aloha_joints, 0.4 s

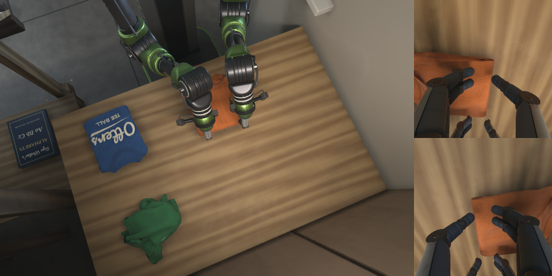R joints -17 11 117 -15 -91 -161, 535 -110 63, -1 0 -100, -99 13 1, 30, tips 0 -24 145, 12 23 146, -12 23 146. L joints -26 17 109 -12 -87 -165, 552 19 62, 0 0 -100, 99 -13 0, 30, tips 0 24 145, 12 -23 147, -12 -23 146. Torso joints 526. Base. Camera 744 -194 973, -18 8 -98, 43 90 0
[-0.450, 0.289, 1.901, -0.205, -1.519, -2.882, 0.24, 0.000, 0.024, 0.145, 0.012, -0.023, 0.147, -0.012, -0.023, 0.146, -0.302, 0.194, 2.039, -0.269, -1.589, -2.806, 0.23, 0.000, -0.024, 0.145, 0.012, 0.023, 0.146, -0.012, 0.023, 0.146, 0.526, 0.000, 0.000, 0.000]

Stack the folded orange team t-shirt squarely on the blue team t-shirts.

[-0.446, 0.281, 1.860, -0.205, -1.467, -2.874, 0.24, 0.000, 0.024, 0.145, 0.012, -0.024, 0.147, -0.012, -0.023, 0.146, -0.300, 0.181, 2.003, -0.272, -1.534, -2.796, 0.23, 0.000, -0.024, 0.145, 0.012, 0.024, 0.146, -0.012, 0.023, 0.146, 0.526, 0.000, 0.000, 0.000]
